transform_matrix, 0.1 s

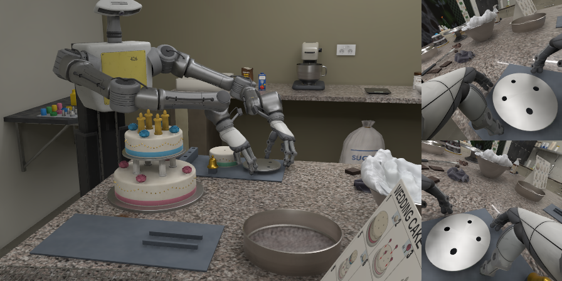R 726 115 31, 6 27 -96, 95 -32 -3, 89, tips 10 -2 134, 26 103 135, 7 104 135, -11 44 71. L 753 253 29, -5 -28 -96, -100 5 3, 89, tips 10 2 134, 25 -104 135, 7 -103 135, -11 -44 71. Base. Camera 1792 -1015 547, -72 65 -26, 67 74 -1
right matrix: 0.314 0.948 0.059 0.726 0.910 -0.318 0.266 0.115 0.270 -0.030 -0.962 0.031; gripper: 0.089; thumb: 0.010 -0.002 0.134; index: 0.026 0.103 0.135; middle: 0.007 0.104 0.135; ring: -0.011 0.044 0.071
left matrix: -0.041 -0.998 -0.047 0.753 -0.959 0.053 -0.279 0.253 0.280 0.033 -0.959 0.029; gripper: 0.089; thumb: 0.010 0.002 0.134; index: 0.025 -0.104 0.135; middle: 0.007 -0.103 0.135; ring: -0.011 -0.044 0.071
base: 0.000 0.000 0.000

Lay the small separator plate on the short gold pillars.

right matrix: 0.315 0.947 0.060 0.726 0.910 -0.319 0.265 0.115 0.271 -0.029 -0.962 0.027; thumb: 0.010 -0.001 0.134
left matrix: -0.033 -0.999 -0.044 0.752 -0.961 0.044 -0.272 0.252 0.274 0.033 -0.961 0.026; thumb: 0.010 0.001 0.134; index: 0.025 -0.103 0.135; ring: -0.011 -0.043 0.071
